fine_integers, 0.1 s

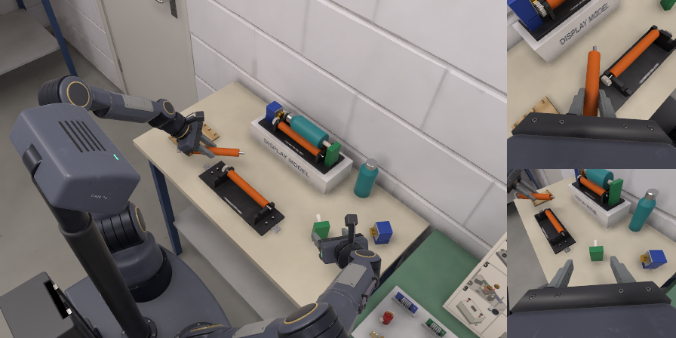R 490 -133 159, 35 68 -64, 88 -47 -1, 70. L 447 354 91, 52 -34 -78, -69 -71 -14, 25. Base. Camera -47 -468 1176, 40 49 -78, 78 -63 1
48964,-13303,15894,-21456,-12814,-9978,7000,44732,35433,9136,26279,-11317,9771,2498,0,0,0

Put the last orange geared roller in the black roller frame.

51788,-9831,13053,-22370,-13013,-9259,7000,44053,30425,9278,24437,-14108,9627,1399,6,-18,3
